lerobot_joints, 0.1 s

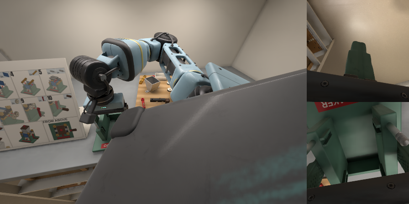R joints 141 69 -100 139 -79 91 -43, 351 -282 61, 1 -2 -100, 93 38 0, 98. L joints 164 69 -97 113 120 -115 35, 376 360 248, 0 0 -100, 26 97 0, 0. Torso joints 364. Base. Head -77 43. Camera 149 -83 390, 16 -71 -68, -98 -22 0
{"right_j1.pos": 140.9, "right_j2.pos": 69.2, "right_j3.pos": -100.5, "right_j4.pos": 138.6, "right_j5.pos": -79.2, "right_j6.pos": 91.2, "right_j7.pos": -43.4, "right_grip.pos": 89, "left_j1.pos": 164.1, "left_j2.pos": 69.4, "left_j3.pos": -96.6, "left_j4.pos": 113.3, "left_j5.pos": 119.7, "left_j6.pos": -114.9, "left_j7.pos": 34.7, "left_grip.pos": 0, "t1.pos": 364.2, "forward.pos": 0.0, "left.pos": 0.0, "turn_left.pos": 0.0, "pan.pos": -77.2, "tilt.pos": 43.1}

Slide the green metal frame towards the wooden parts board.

{"right_j1.pos": 141.2, "right_j2.pos": 68.8, "right_j3.pos": -100.0, "right_j4.pos": 139.3, "right_j5.pos": -78.0, "right_j6.pos": 90.5, "right_j7.pos": -42.5, "right_grip.pos": 80, "left_j1.pos": 164.2, "left_j2.pos": 69.9, "left_j3.pos": -96.5, "left_j4.pos": 113.5, "left_j5.pos": 119.7, "left_j6.pos": -115.0, "left_j7.pos": 34.5, "left_grip.pos": 0, "t1.pos": 364.2, "forward.pos": 0.0, "left.pos": 0.0, "turn_left.pos": 0.0, "pan.pos": -77.2, "tilt.pos": 43.1}
